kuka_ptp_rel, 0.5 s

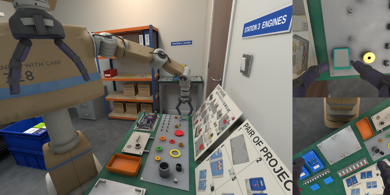R joints 134 -10 -91 85 -84 43 98, 284 10 1228, 0 0 -100, 0 100 0, 126, tips 0 -74 146, 0 74 147. L joints 47 71 -103 32 -43 33 99, 180 732 827, 0 0 -100, -86 -51 0, 42, tips 0 30 146, 0 -29 147. Torso joints 604. Base. Camera 674 -28 1287, -72 60 -34, 66 75 -7

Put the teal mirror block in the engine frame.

R: PTP_REL {A1 0.00, A2 0.02, A3 0.05, A4 0.06, A5 0.00, A6 -0.02, A7 0.06}
L: PTP_REL {A1 -2.12, A2 -3.66, A3 -2.18, A4 -6.02, A5 2.62, A6 4.34, A7 1.60}
L: GRIP(42.6)
